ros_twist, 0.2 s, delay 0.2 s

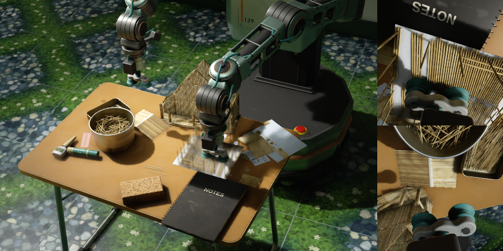R 599 -213 139, 0 0 -100, 0 -100 0, 40. L 725 93 61, 0 0 -100, 6 -100 0, 0. Camera 1853 678 1193, -67 -39 -63, -46 89 -6

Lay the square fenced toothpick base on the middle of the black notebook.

right_twist: {linear: {x: 0.000, y: 0.000, z: 0.000}, angular: {x: 0.00, y: 0.00, z: 0.00}}
right_gripper: {position: 0.040}
left_twist: {linear: {x: 0.047, y: 0.114, z: -0.044}, angular: {x: 0.00, y: 0.00, z: -0.04}}
left_gripper: {position: 0.000}
